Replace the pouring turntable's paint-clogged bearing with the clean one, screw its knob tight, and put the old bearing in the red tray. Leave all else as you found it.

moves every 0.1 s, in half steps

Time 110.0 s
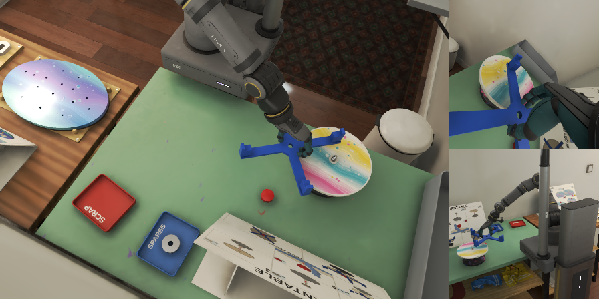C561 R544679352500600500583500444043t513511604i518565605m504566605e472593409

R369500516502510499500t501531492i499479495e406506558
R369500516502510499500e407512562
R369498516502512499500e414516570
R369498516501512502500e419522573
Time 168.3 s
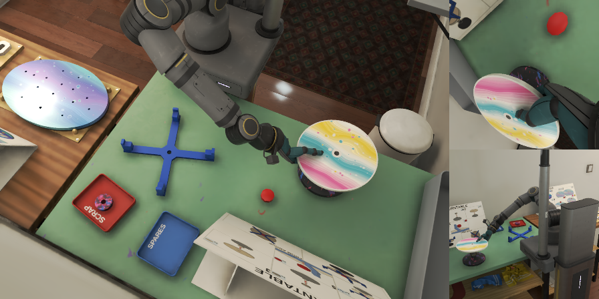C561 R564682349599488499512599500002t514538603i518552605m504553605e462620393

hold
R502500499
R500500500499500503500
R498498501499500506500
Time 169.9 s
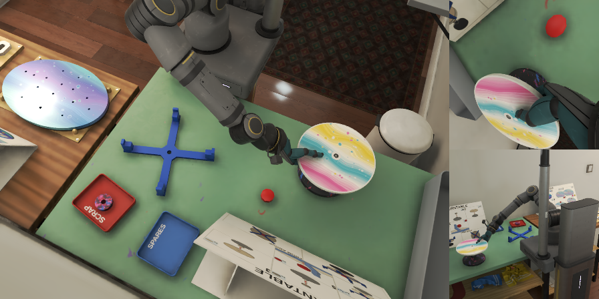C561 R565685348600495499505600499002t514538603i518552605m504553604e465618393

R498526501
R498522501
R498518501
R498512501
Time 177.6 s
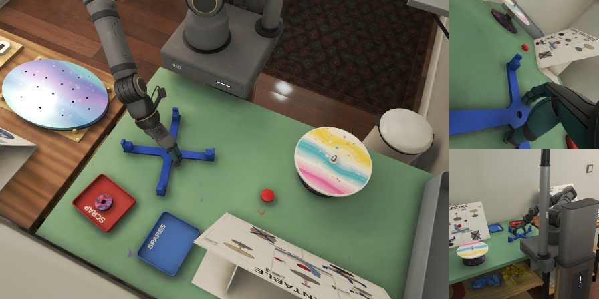C561 R467709362500600499565499424062t513502604i518576605m503578605e430619443

Rt500505500i500496500
Rt500505500i500496500m500495500
Rt500505500i500496500
Rt500505500i500496500m500499500
Rt500505500i500495500m500501500
Rt500505500
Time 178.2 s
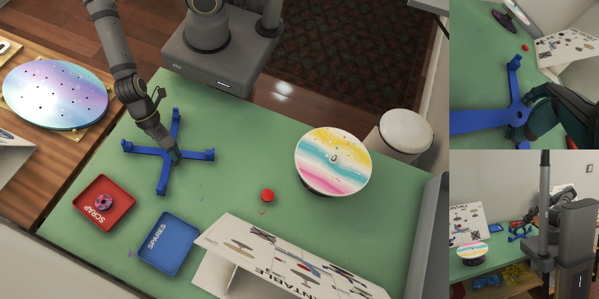C561 R466709362500600500565499424054t513506604i518571605m503575605e430619443

Rt500505500i500495500
Rt500505500
Rt500505500i500495500
Rt500505500
Rt500505500
Rt500500501i500495500
hold
Ri500495500
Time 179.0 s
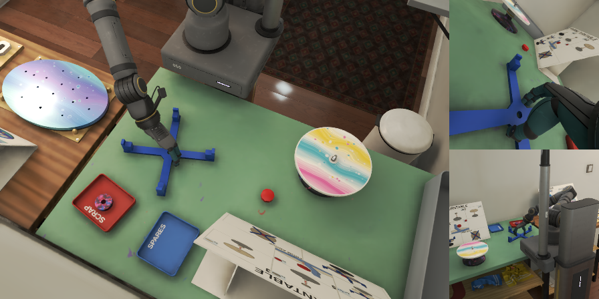C561 R467709362500600500565500424051t513509605i518568606m503576605e430619443

Rt501511499i500495499m500496500
Rt501523496i500488498m500492500
Rt502532492i500481496m500489499
R499502498t502530492
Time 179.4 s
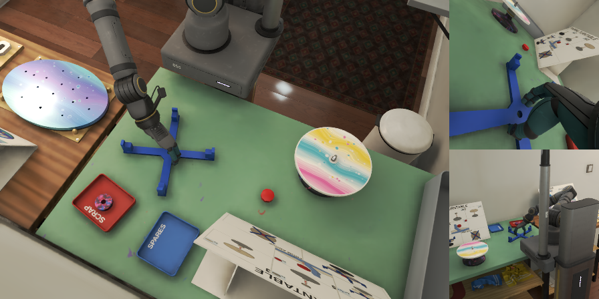C561 R466709362500600500565500424044t513512605i518567605m503570605e430619443

R499496498t503531491i499478495m500491499
R499484498i499477495
R500460500
R500432500e507478532
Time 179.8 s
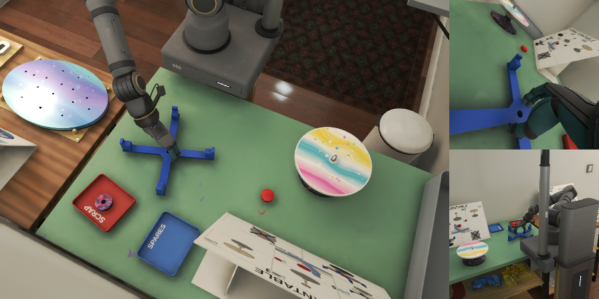C561 R466705362500600500565500424043t513513605i517568605m504569605e430618444

R500404500
R500388500
R506384498
R518392498500498500500
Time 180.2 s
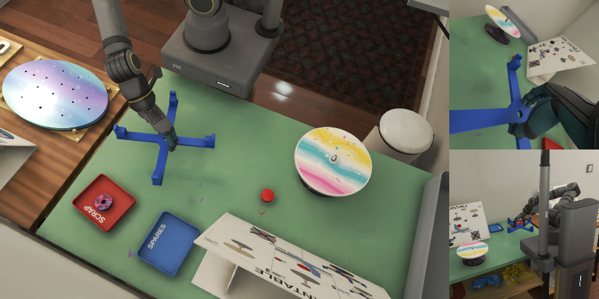C561 R467686362500600500565500424043t513513605i517568605m504569605e433612451

R544416494500496500500
R574446491500492500500
R604474486502490499500
R621490484501488497500
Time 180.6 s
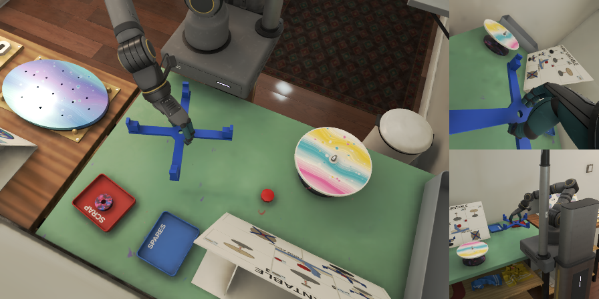C561 R477677361499600500568500426043t513513605i517568605m504569605e437605449

R629498484499488498500
R630502485499488498500
R630502485500488500500
R631502484500488500500e557468416
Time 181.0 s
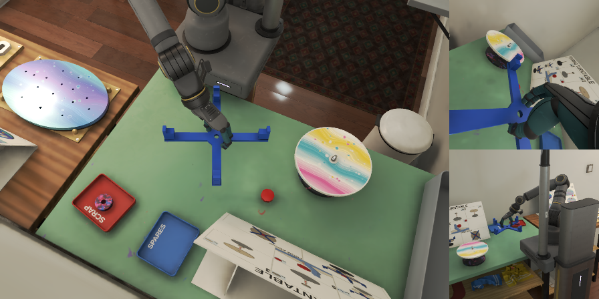C561 R500677358500600500573500431043t513513605i517568605m504569605e444598436

R631500484500488500500
R631502484499488498500
R630500482499488498500
R631500484499488498500
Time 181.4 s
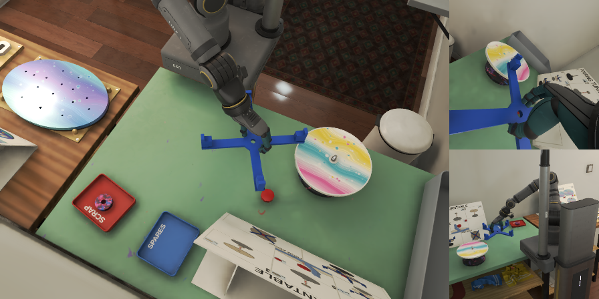C561 R526678355500600501578501437043t513513605i517568605m504569605e456593422

R630500482499488498500
R631500484497488499500
R630500482497488499500
R630500482499488498500
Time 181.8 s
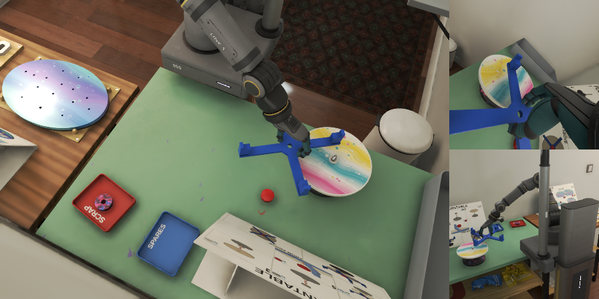C561 R549678352500600500582500443043t513513605i517568605m504569605e471592410

R626502483499490498500
R620504485500490500500e577532446
R606506486498490501500
R589508489499490498500
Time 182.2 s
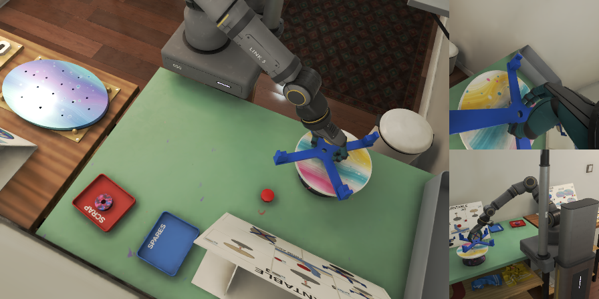C561 R569679349499600501586501449043t513513605i517568605m504569605e485597400

R562510492499492498500
R539508493499494498500
hold
R506500498
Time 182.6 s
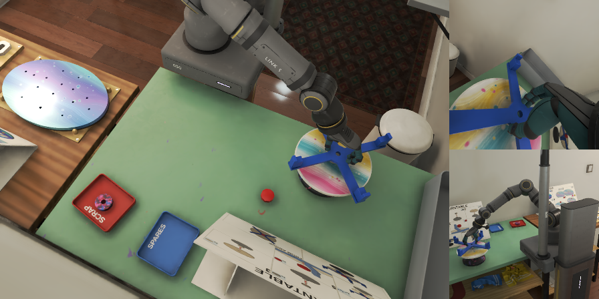C561 R576681348500600500588500452043t513513605i517568605m504569605e491602396

hold
hold
R497498499
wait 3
R496496501
hold
hold
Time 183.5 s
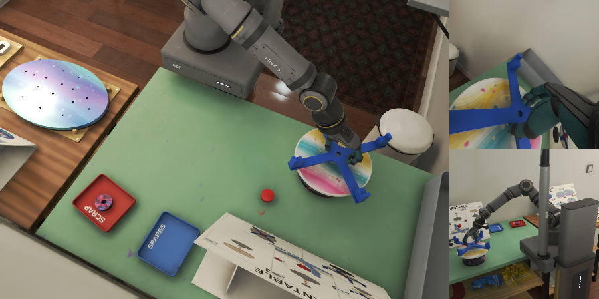C561 R576680348500600500588500452043t513513605i517568605m504569605e491601396

hold
hold
R497506502
R495514503503500501500
R495522503499500498500
